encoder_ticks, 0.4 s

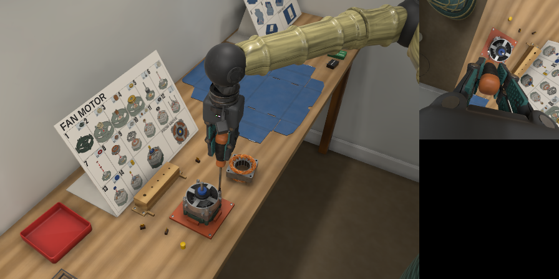R joints 99 68 83 124 -88 -89 137, 604 -316 241, 2 -2 -100, 99 16 2, 27. Torso joints 698. Camera 277 323 921, 36 -64 -68, -87 -50 0
3171,2817,2995,3455,1047,1031,3604,27,698

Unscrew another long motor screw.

3161,2822,3004,3456,1041,1037,3118,0,698
